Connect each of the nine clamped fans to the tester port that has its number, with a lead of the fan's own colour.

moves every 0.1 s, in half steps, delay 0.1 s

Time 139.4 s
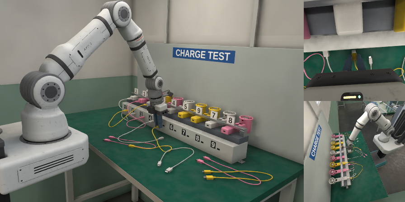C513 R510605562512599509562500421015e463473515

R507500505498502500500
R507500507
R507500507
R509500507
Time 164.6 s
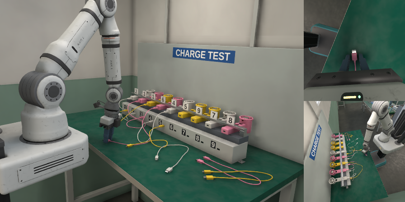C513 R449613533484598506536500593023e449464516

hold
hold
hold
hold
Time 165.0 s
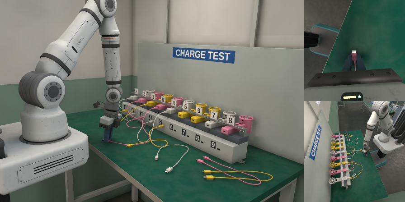C513 R449613533484598506536501593015e449464516

R503488508
R501472508
R493452505500512500500
R485440504500526500500
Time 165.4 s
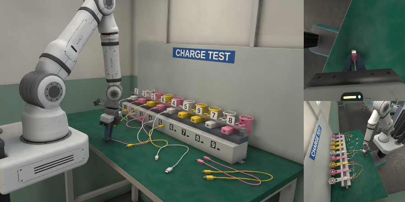C513 R449611534484598506536500593015e447462514

R485436508500540500500
R491438509500552500500
R524452503500560500500
R557472496500562500500
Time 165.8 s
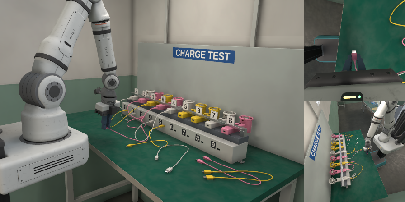C513 R447597536487599511564500577015e438452505

R582486492500562502500
R588492490500560500500
R591492489498560500500
R591492489498560500500
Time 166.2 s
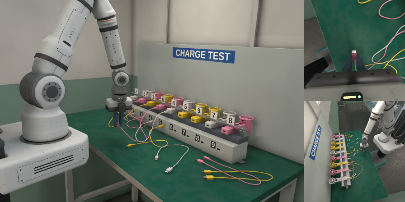C513 R463594534493599516591500542015e442450498

R592494489500560500500
R592494491500562498500
R592498495500562498500
R589506501498562500500
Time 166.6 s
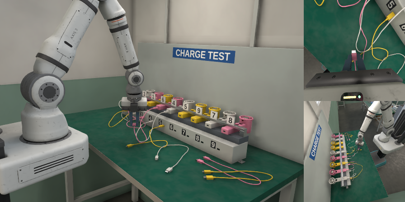C513 R480593532499599517600501504015e449452494

R587516511498562500500
R586524518500562500500
R583530524500562500500
R579532526500562500500
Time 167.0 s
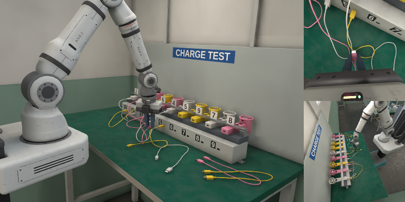C513 R501596535507599514590500456015e458457497

R575530525500558498500
R567526524500550498500
R557522522500536500500
R549516523500524500500
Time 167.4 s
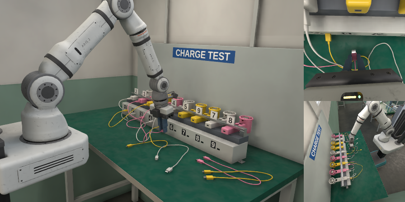C513 R516602540512599510567500425015e466466502

R537510522502512500500
R525506520
R512504512
hold
